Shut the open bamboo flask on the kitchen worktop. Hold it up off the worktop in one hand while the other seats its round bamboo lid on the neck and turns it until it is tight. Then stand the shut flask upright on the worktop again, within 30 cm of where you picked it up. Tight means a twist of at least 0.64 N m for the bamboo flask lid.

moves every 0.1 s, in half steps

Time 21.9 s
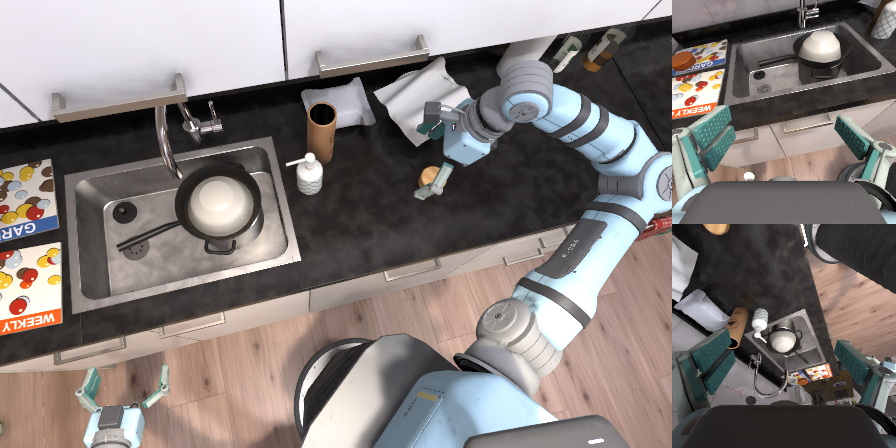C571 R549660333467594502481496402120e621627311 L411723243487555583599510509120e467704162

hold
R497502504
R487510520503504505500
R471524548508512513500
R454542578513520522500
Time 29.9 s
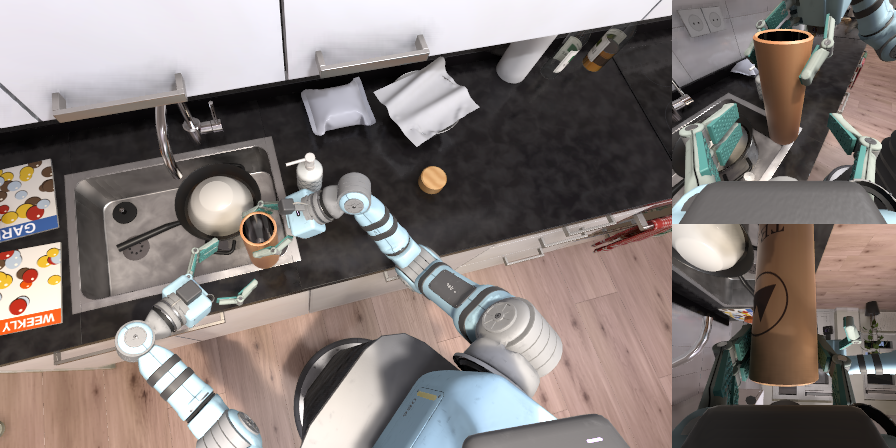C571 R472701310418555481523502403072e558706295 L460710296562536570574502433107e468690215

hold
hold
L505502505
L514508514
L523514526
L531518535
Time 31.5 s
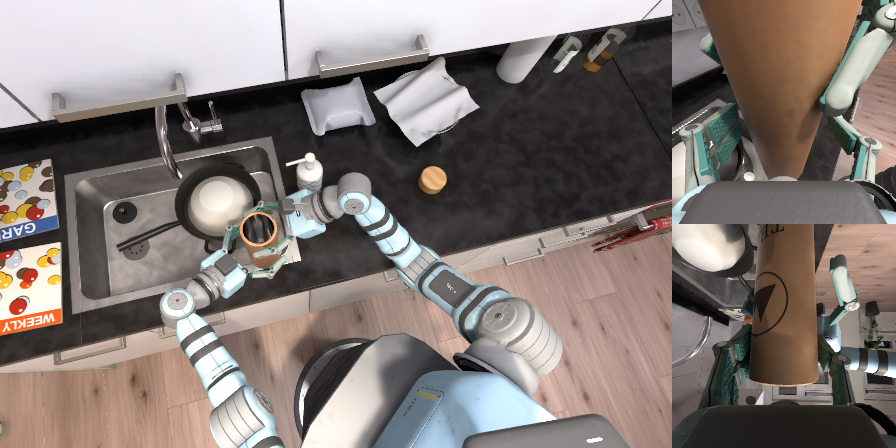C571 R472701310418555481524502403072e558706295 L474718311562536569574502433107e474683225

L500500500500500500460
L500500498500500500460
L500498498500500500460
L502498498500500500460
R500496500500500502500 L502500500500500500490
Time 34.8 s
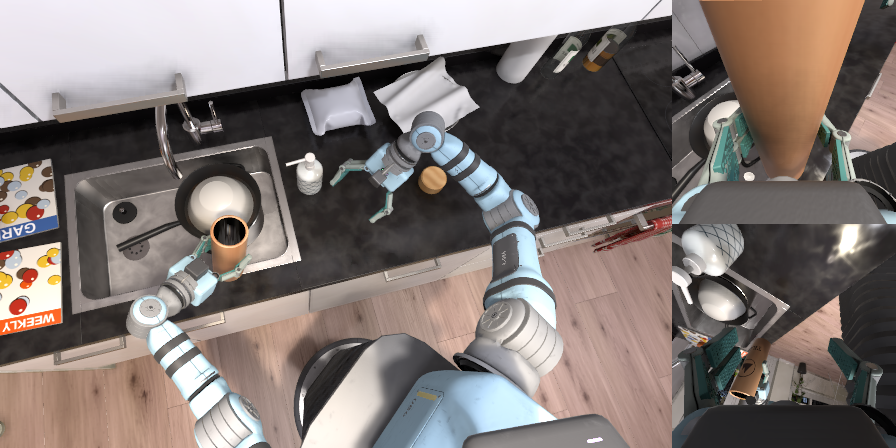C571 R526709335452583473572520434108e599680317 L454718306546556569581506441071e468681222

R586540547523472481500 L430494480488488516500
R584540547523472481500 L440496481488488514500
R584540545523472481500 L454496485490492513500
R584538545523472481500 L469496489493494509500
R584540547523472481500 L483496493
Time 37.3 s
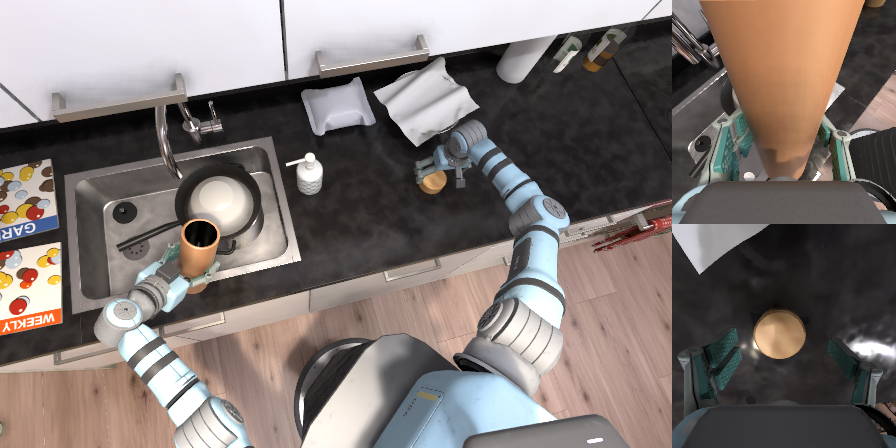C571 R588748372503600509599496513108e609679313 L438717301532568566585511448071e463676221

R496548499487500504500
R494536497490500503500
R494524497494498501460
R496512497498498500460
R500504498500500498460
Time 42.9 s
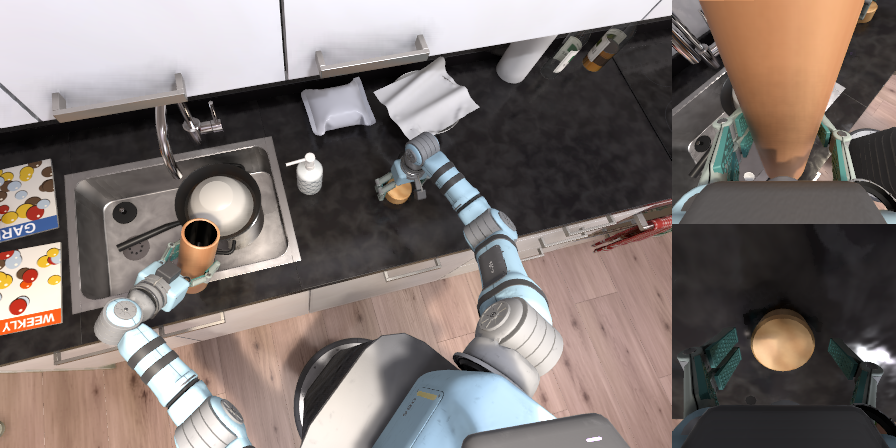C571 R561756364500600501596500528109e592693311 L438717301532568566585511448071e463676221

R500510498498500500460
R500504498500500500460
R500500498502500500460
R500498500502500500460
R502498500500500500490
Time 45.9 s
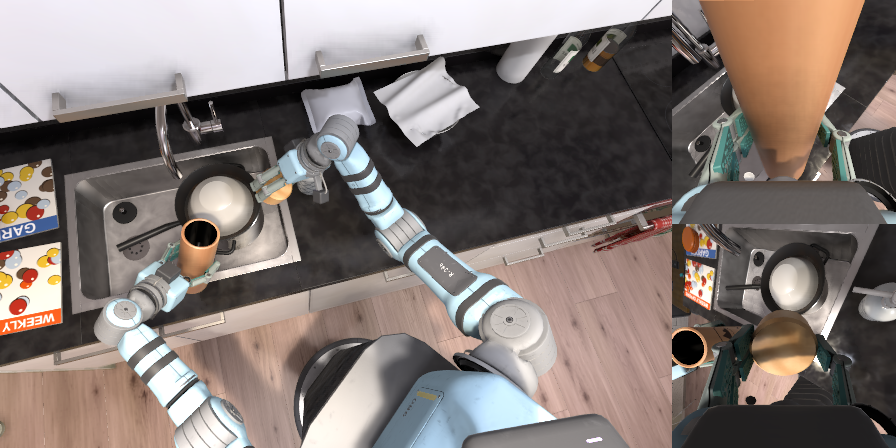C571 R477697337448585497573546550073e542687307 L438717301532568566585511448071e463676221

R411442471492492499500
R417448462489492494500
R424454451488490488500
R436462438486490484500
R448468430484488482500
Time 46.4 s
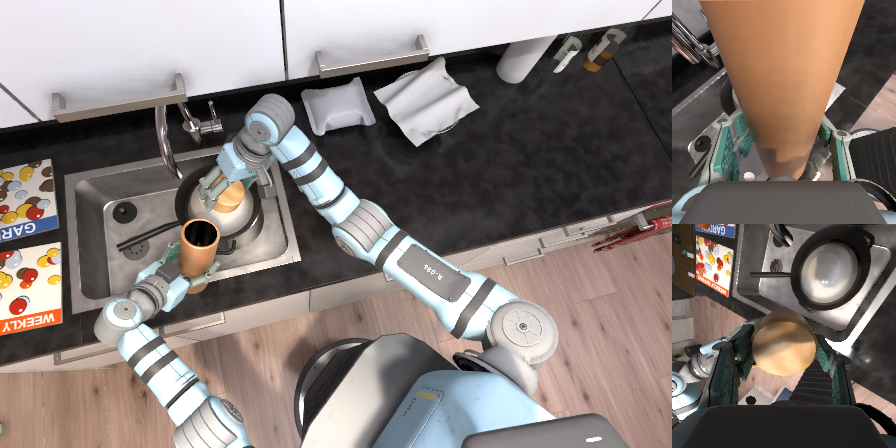C571 R455685325458589482573545551073e520663302 L438717301532568566585511448071e463676221

R465478434486490484500
R480486441488492484500
R492492458492496489500
R498496475493498493500
R501498490
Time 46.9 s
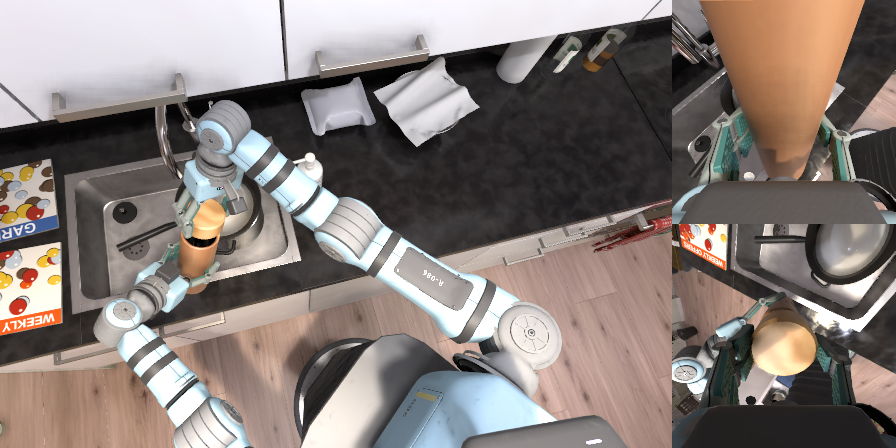C571 R450682312471591472575540552073e514649297 L438717301532568566585511448071e463676221

hold
hold
hold
R499506496
R495514493
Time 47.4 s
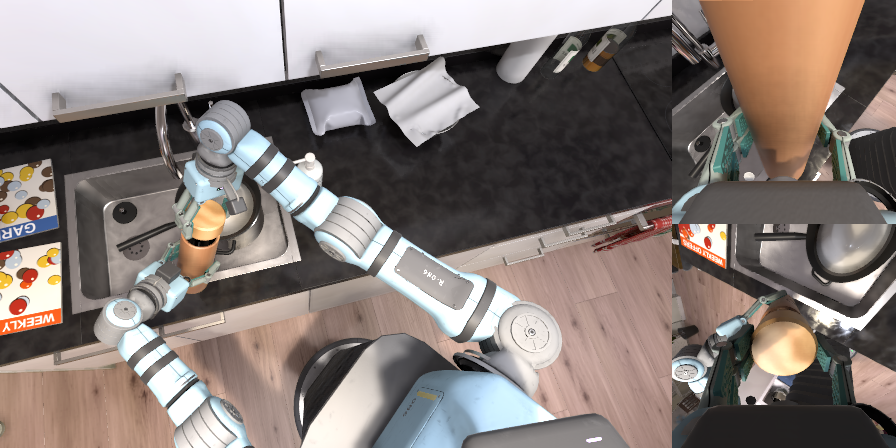C571 R450682311471591471575541552073e514649296 L438717301532568566585511448071e463676221

R493520493
R493522493
R495518493
R497512493498504498500
R501504496491526491500
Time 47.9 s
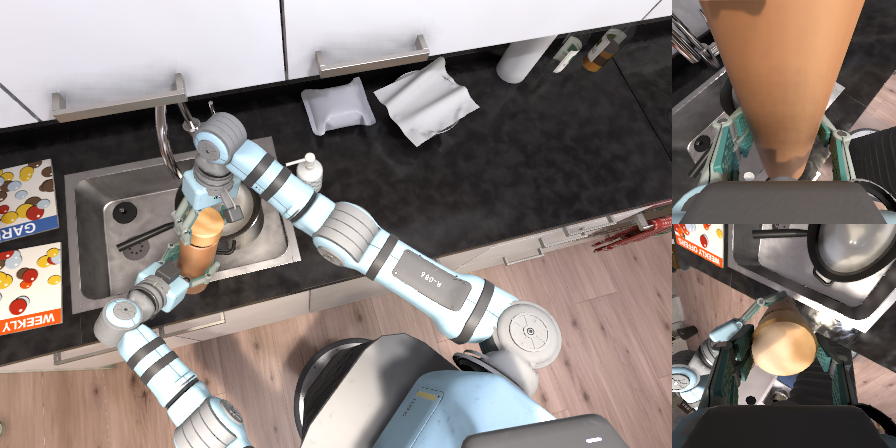C571 R448687310471591471576540551073e513651295 L438718301532568566585511448071e463676221

R501502496484552484500
R502502498477576476500
R502502498472590470500
R502504498470596467500
R502504498470598467500
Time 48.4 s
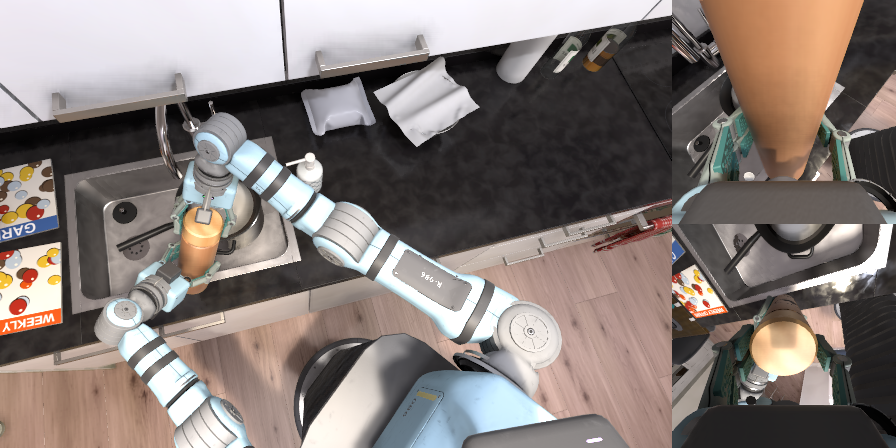C571 R448687310470591471595525480073e513651295 L439718301532568566585511448071e463676221

R503504496470598467500
R503504496468600467500
R503504496468600467500
R503504496468600467500
R501504496468598467500
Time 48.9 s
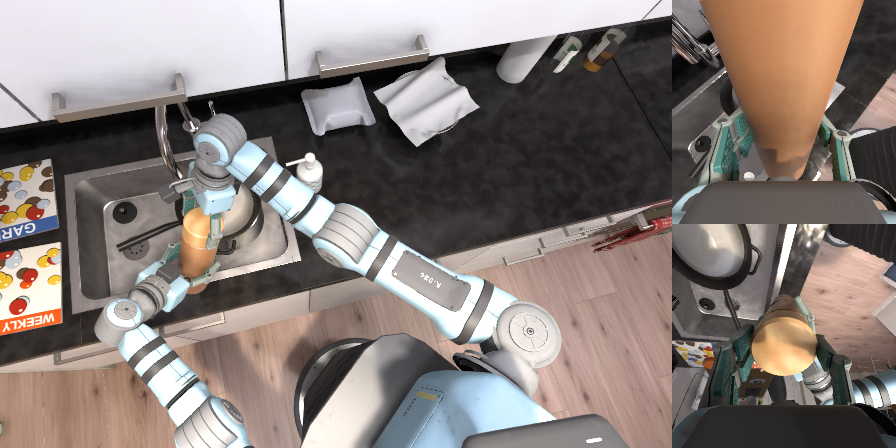C571 R447687309470591471542486410073e513653295 L438718301532568566584512447071e463676221

R501504496468598467500
R501502496468598467500
R501504496468598467500
R503504496468598469500
R503504496468598469500
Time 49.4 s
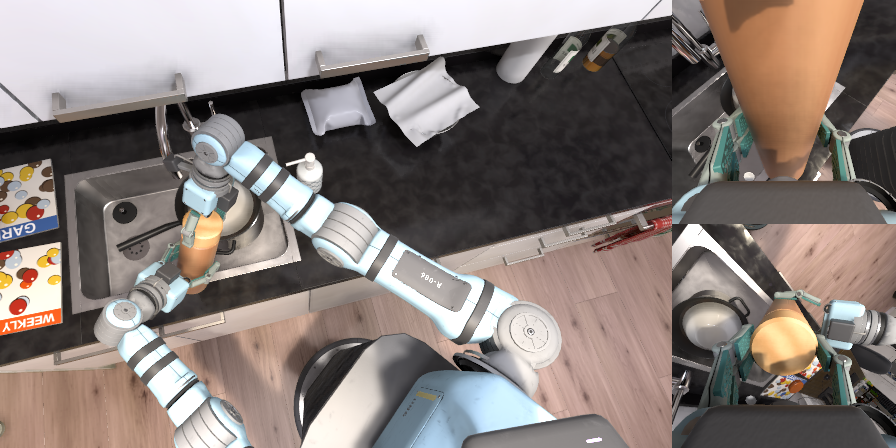C571 R447687309471591472460461417073e513652295 L438718301532568566584511448071e463676221

R503504496466600467500
R501504496468598467500
R500502498468596469500
R500504498468598469500
R500504498468600469500
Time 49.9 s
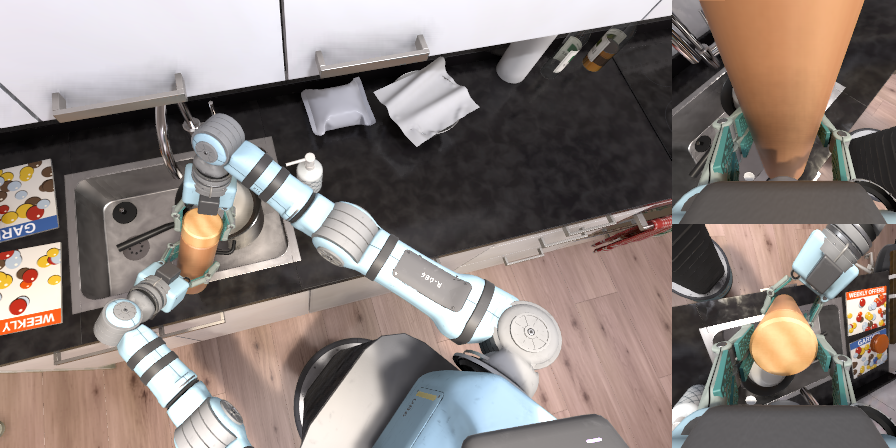C571 R447687310471591471405469497073e513651295 L438718301532568566584511448071e463676221

R500504498468598469500
R500504498468598469500
R500502498470596469500
R500502498477576476500
R500504498482556483500
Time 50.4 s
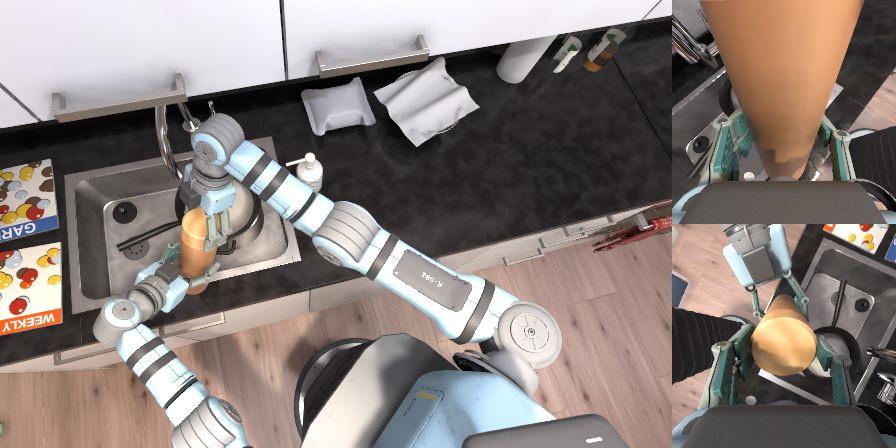C571 R447687309471591471439506579073e513650295 L439717301533568565584510447071e462675221

R500504500491534491500
hold
hold
hold
R498504502500510498532
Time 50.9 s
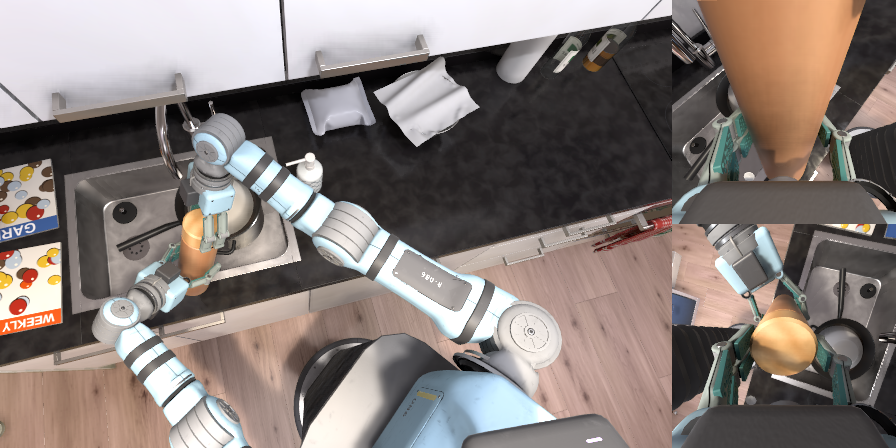C571 R448687309471591470448512585073e513651295 L439718301535569564583509446072e462673221

hold
hold
hold
hold
hold
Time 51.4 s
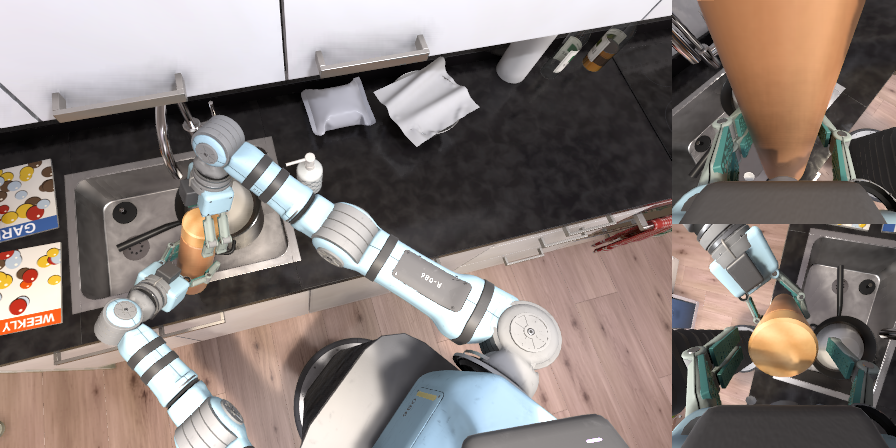C571 R447688309471591471452512587105e513651295 L438717301532568566585511448071e463676221

R502498500500500502500 L502496500
R502498502499500504500 L506496503502500498500
R503498505497502510500 L513496508505498495500
R505498505494502515500 L520494513509498493500
R509500505493502521500 L527492520512496490500
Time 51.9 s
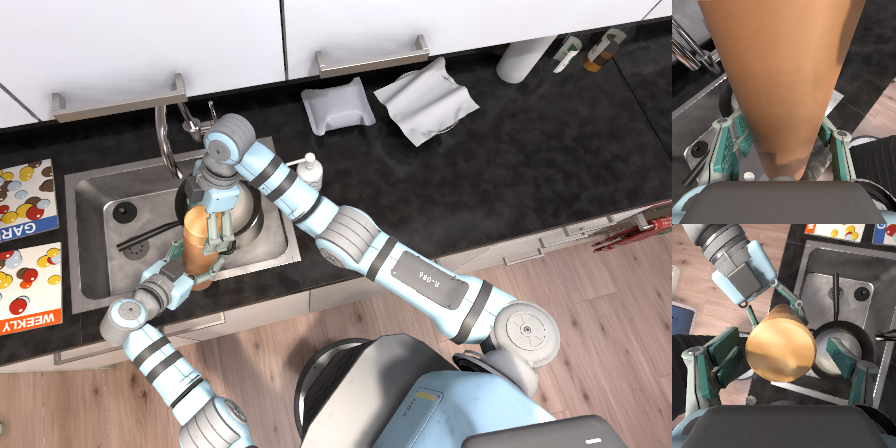C571 R448687310463588469452510587105e515657296 L441717304534564569586510449071e464678221

R515504508490502527500 L536490528516496486500
R521510509489502533500 L542490530518496484500
R525516510489500537500 L547490535521494483500
R527520510487498534500 L548490533519494481500
R527522510487498533500 L544490531519494483500
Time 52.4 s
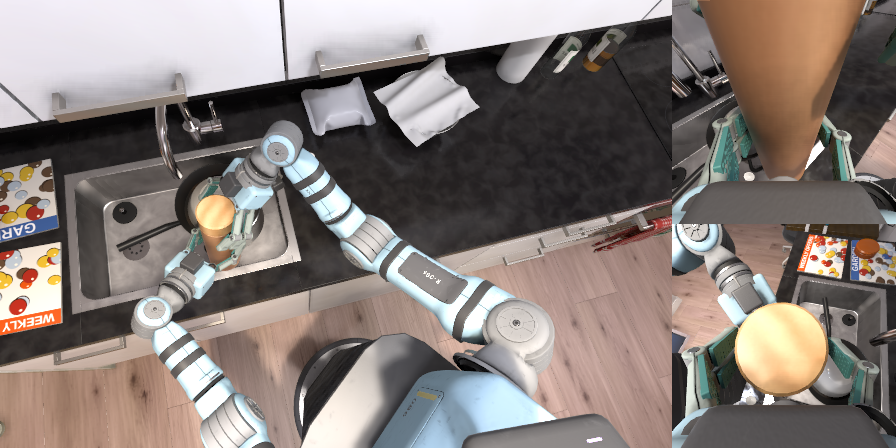C571 R453691313439569462451504587105e527679300 L453715313539545580589504455071e470684222

R523520509489498531500 L537490526516494486500
R519516507493498523500 L527490520512496488500
R514512504494498515460 L518492513509498491500
R508506501497500508460 L507496505
R504502501499500504460 L502498500
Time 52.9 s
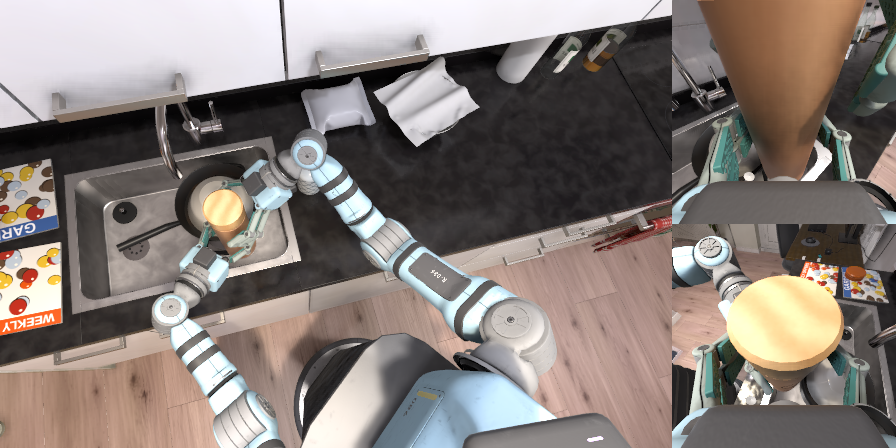C571 R457694315429557459450500587087e537689302 L458713317539535585591501458071e475687222

R500500498500500502460
R500500498498500500460
R500500498498500500490
R500500498500500500490
R502500498500500500490
hold
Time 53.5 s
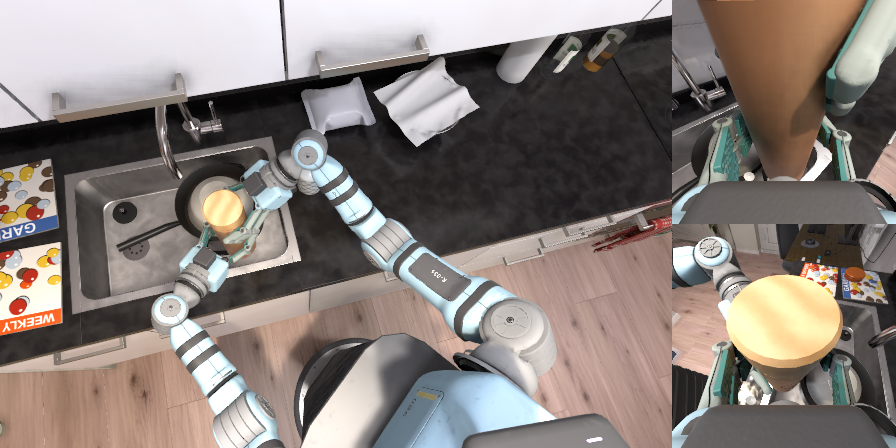C571 R457694315429557459450500587072e538689303 L458713317539535585591501458071e475687222

hold
L500498498500500500534
hold
hold
hold
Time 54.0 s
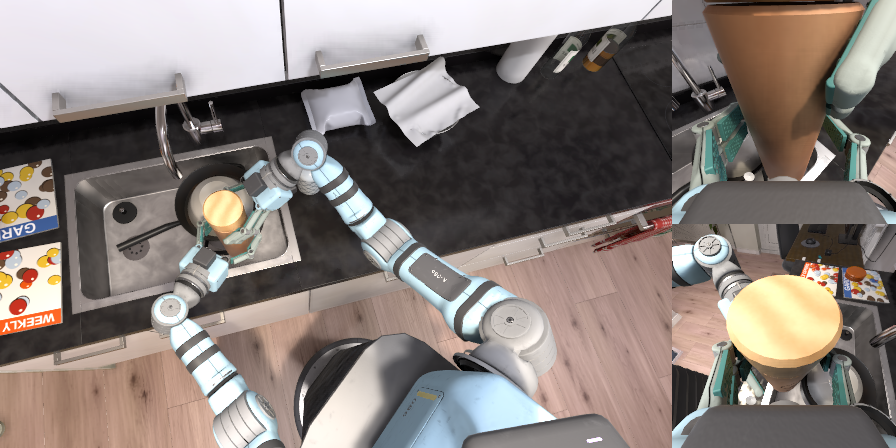C571 R457695315429556458450501586072e538689302 L458713317539535585591501458104e475687222

hold
hold
R500496498
L497496492
L491490480
R506498501 L483484463502500498500
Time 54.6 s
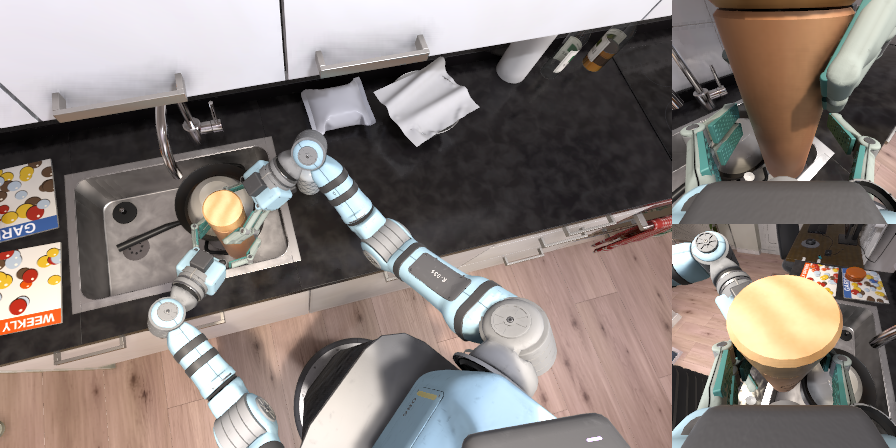C571 R457695315429556458450501586072e538689302 L457712314539535585591501458106e475689221

R512500504 L477478450
R527504512 L474474440
R544510520 L475474436
R564518532 L481480447500502500500
R583522540 L489484464
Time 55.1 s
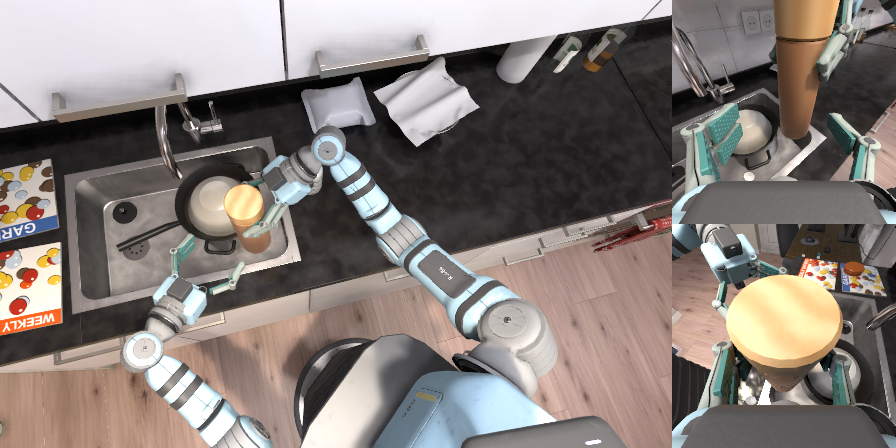C571 R468698321428556459450500587072e546692306 L450706299539535585591501458106e473696212

R594528546 L495490479
R596532546500498498500
R595536544 L500498498
R591540543500498498500
R578546536
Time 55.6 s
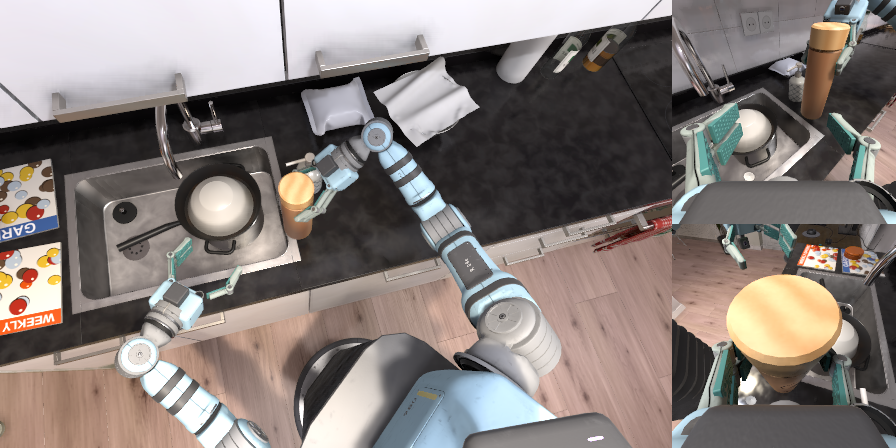C571 R493708333429556457449501586072e569693313 L450705298540535585591501458106e472696210

R568550530
R551550524
R532544515
R515528506
R506516501
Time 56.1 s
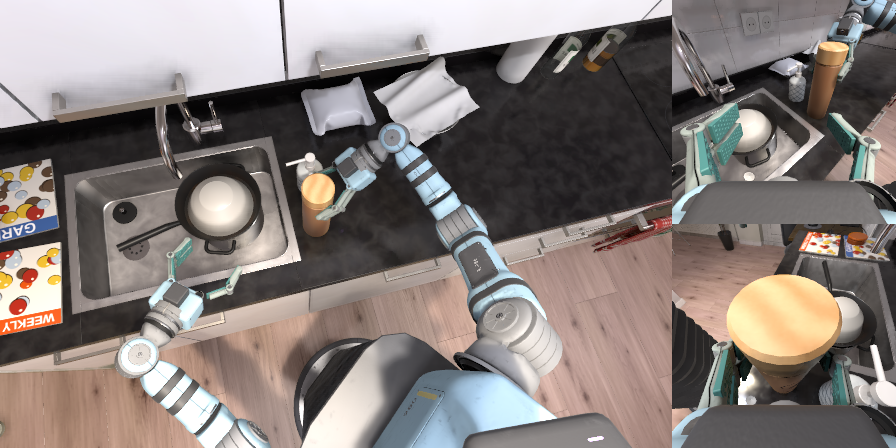C571 R502719337429556457449501586072e578693313 L450705298540535585591501458106e472696210

hold
hold
hold
hold
hold
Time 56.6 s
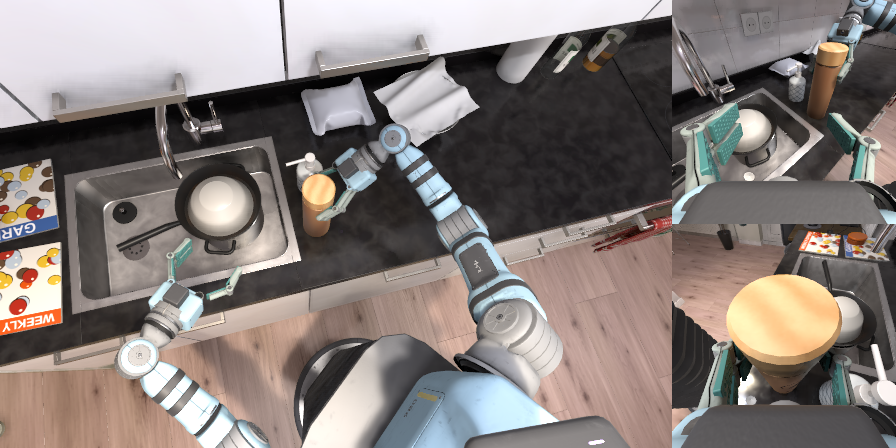C571 R503719337429556458449500586072e578693313 L450705298540535585591501458106e472696210

hold
hold
L500502502
hold
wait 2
R500504500500500498534
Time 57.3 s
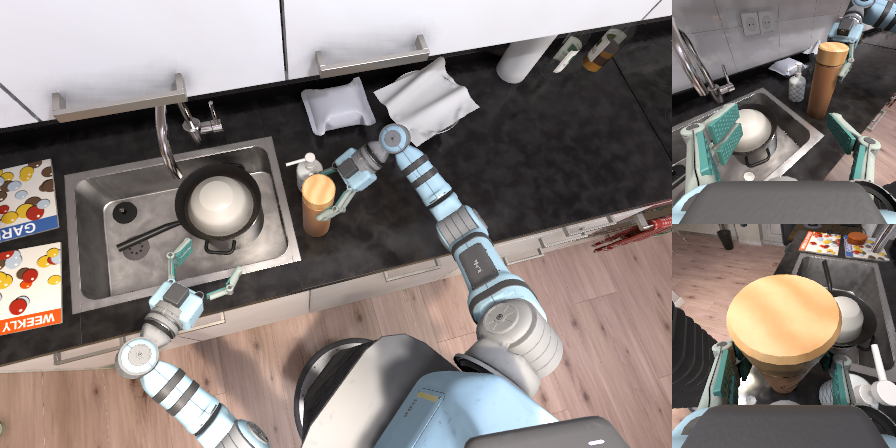C571 R503719337429556458449500586072e578693313 L450706298540535585591501458106e472696210

hold
hold
hold
hold
hold
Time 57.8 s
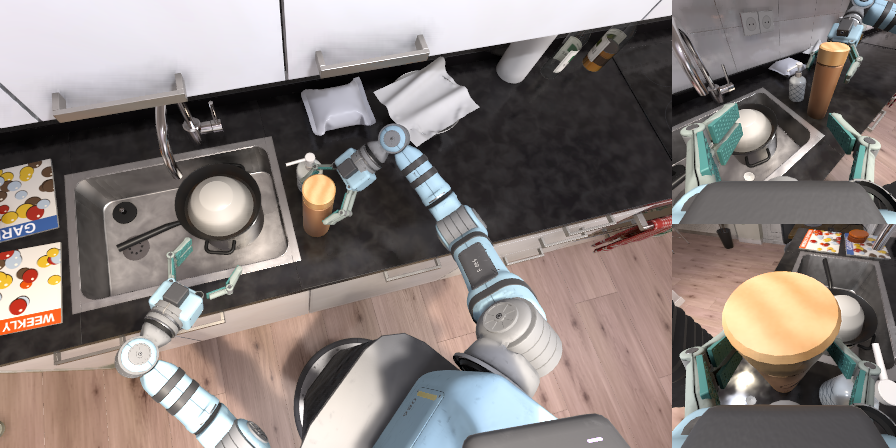C571 R502719337429557458449501586107e578693313 L450706298540535585591501458106e472696210

R504496501
R511490506
R522482515
R535472523
R548462529
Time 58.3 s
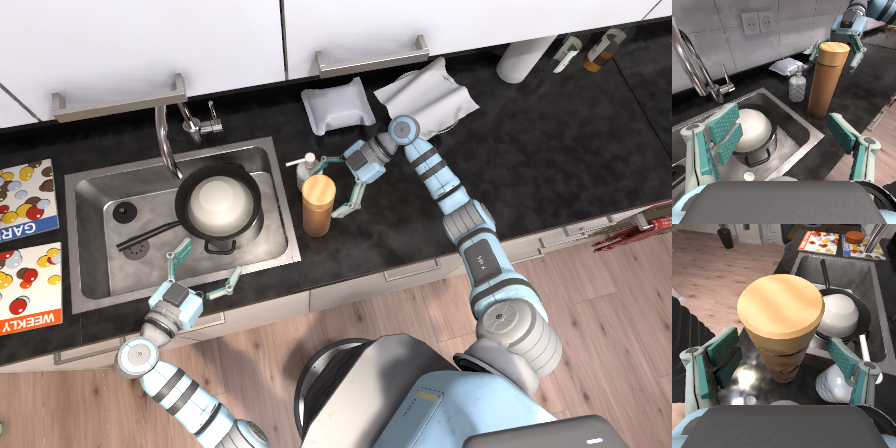C571 R508714341429557458449501586107e581690315 L450706298540535585591501458106e472696210

R556456530
R554456530
R543464524
R526476516 L498500500
R513488506 L498500500
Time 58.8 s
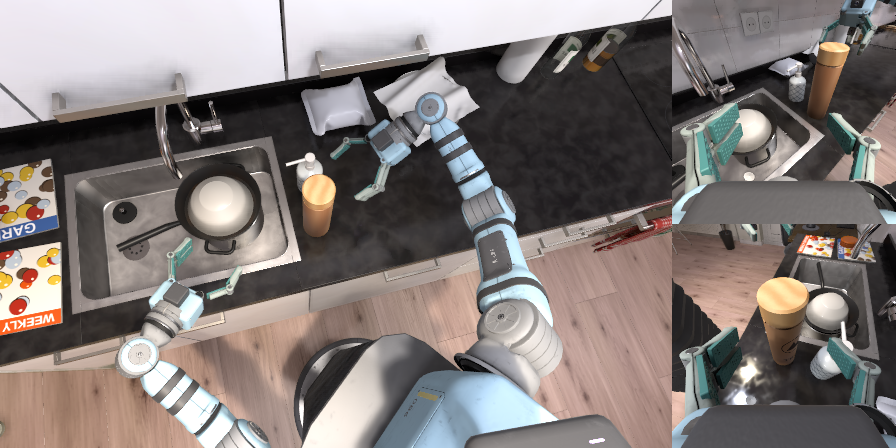C571 R520705347429557458449501586106e588682319 L450706298540535585591501458106e472696210

R506496503
hold
hold
hold
hold
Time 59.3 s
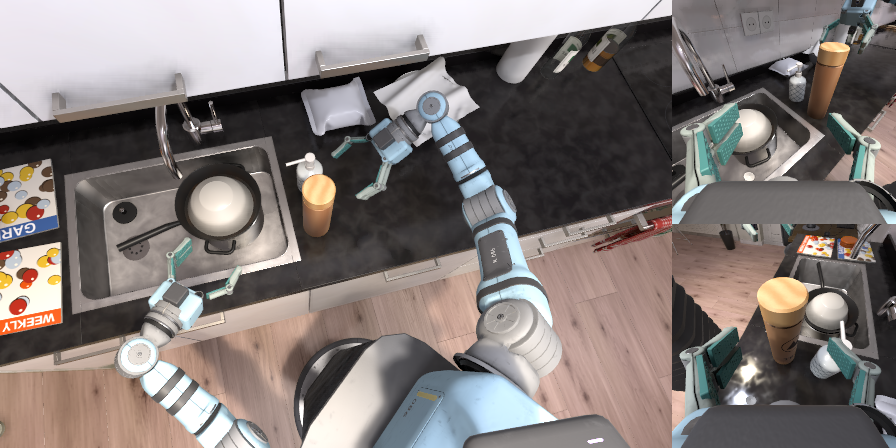C571 R520705348429557458449501586107e588682319 L450706298540535585591501458106e472696210

hold
hold
hold
hold
hold
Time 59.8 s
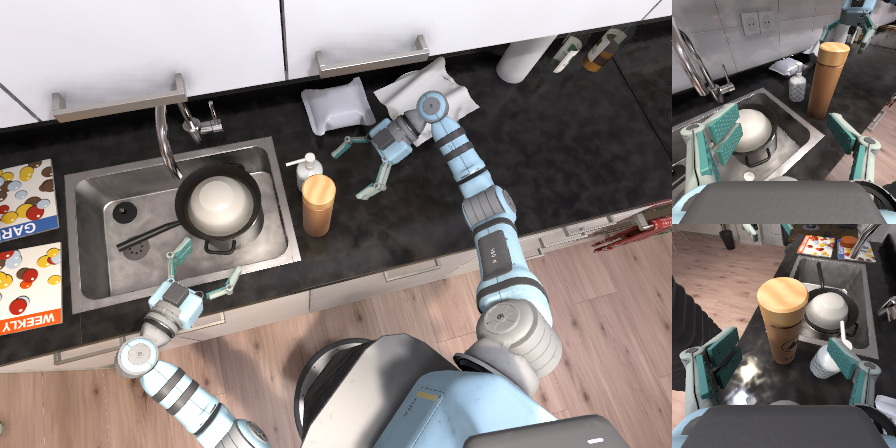C571 R520705348429557458449501586107e588682319 L449706298540535585591501458106e472696210

done
